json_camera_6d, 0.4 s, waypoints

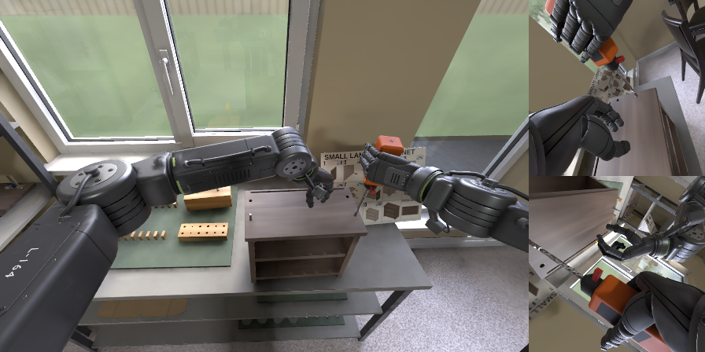R 251 -33 506, 20 -46 87, -98 -10 17, 39, tips 4 2 105, 17 62 109, 3 45 101, -10 45 98, -27 66 93. L 128 61 552, 0 77 64, -80 39 -46, 22, tips 12 -22 105, 20 -57 105, 5 -57 105, -8 -34 55, -18 -33 50. Base. Head -2 40. Camera 1479, 0 -77 -64
{"right": {"position": [0.251, -0.033, 0.506], "rotation": [-0.007, 0.882, 0.471, -0.981, -0.098, 0.170], "gripper": 0.039, "thumb": [0.004, 0.002, 0.105], "index": [0.017, 0.062, 0.109], "middle": [0.003, 0.045, 0.101], "ring": [-0.010, 0.045, 0.098], "little": [-0.027, 0.066, 0.093]}, "left": {"position": [0.128, 0.061, 0.552], "rotation": [0.601, 0.513, -0.613, -0.800, 0.386, -0.460], "gripper": 0.022, "thumb": [0.012, -0.022, 0.105], "index": [0.020, -0.057, 0.105], "middle": [0.005, -0.057, 0.105], "ring": [-0.008, -0.034, 0.055], "little": [-0.018, -0.033, 0.050]}, "base": [0.000, 0.000, 0.000], "head": [-0.034, 0.697]}

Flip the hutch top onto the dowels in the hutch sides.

{"right": {"position": [0.253, -0.049, 0.492], "rotation": [-0.005, 0.874, 0.486, -0.976, -0.109, 0.187], "gripper": 0.025, "thumb": [0.003, 0.021, 0.107], "index": [0.017, 0.041, 0.105], "middle": [0.004, 0.034, 0.094], "ring": [-0.009, 0.035, 0.093], "little": [-0.028, 0.061, 0.093]}, "left": {"position": [0.129, 0.061, 0.552], "rotation": [0.600, 0.514, -0.613, -0.800, 0.386, -0.460], "gripper": 0.022, "thumb": [0.012, -0.022, 0.105], "index": [0.020, -0.057, 0.105], "middle": [0.005, -0.056, 0.105], "ring": [-0.008, -0.034, 0.055], "little": [-0.017, -0.033, 0.050]}, "base": [0.000, 0.000, 0.000], "head": [-0.037, 0.697]}
